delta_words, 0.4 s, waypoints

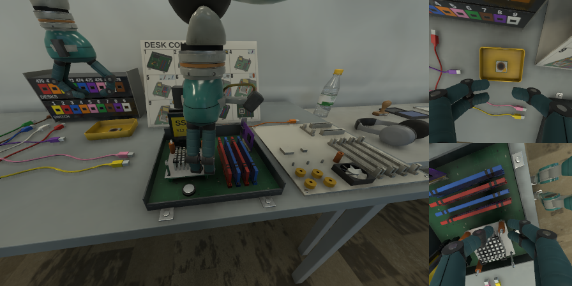R -15 176 215, 0 100 1, -13 1 -99, 23, tips 0 -21 145, 12 20 146, -12 20 146. L -337 109 409, -3 100 9, 98 1 20, 33, tips 0 26 130, 12 -24 131, -12 -25 131. Base. Head -8 33. Camera 235, 0 54 84, 100 0 0

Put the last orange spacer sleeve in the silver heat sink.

R right 6 up 28 open 1t500500500i500500500m500500500 L tipaway 0 close 1t500500500i500500500m500500500 B500500500
